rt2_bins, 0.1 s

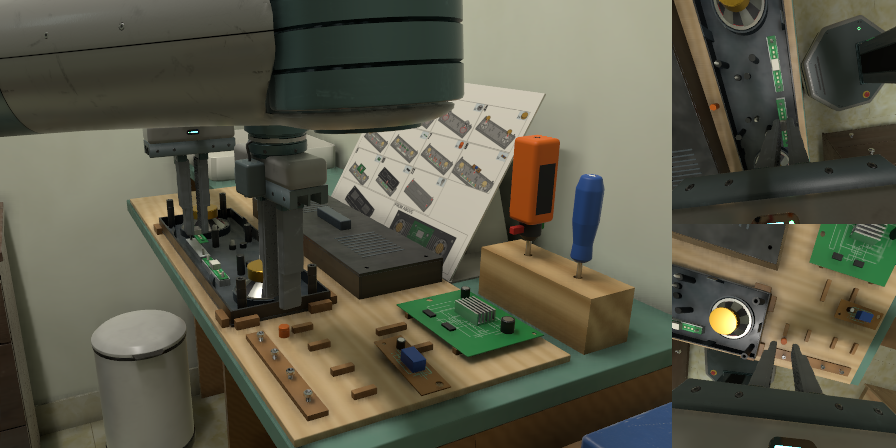R 425 -287 867, 0 0 -100, -1 -100 0, 27. L 449 28 859, 0 0 -100, -99 15 0, 11. Base. Camera 97 -878 1167, 54 78 -31, 82 -57 -1

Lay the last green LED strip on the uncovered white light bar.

0 128 128 128 128 128 128 202 127 128 124 127 127 130 255 128 128 128
